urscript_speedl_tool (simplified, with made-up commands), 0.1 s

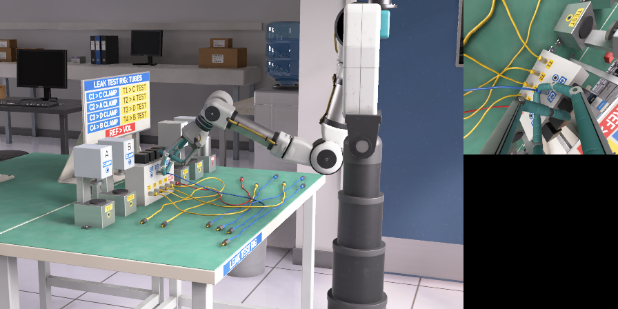R -215 464 2196, -61 76 23, -71 -65 27, 36, tips 0 53 154, 8 -5 197, -9 -5 197. Base. Camera 562, 0 18 98, 100 0 0

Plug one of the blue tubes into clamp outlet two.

speedl(in_tool([0.002, 0.014, 0.011, 0.00, 0.00, 0.00]), a=5)
rq_move(194)
set_thumb([0.000, 0.000, 0.000])
set_index([-0.007, -0.009, -0.012])
set_middle([0.003, -0.012, -0.003])
set_base([0.000, 0.000, 0.00])
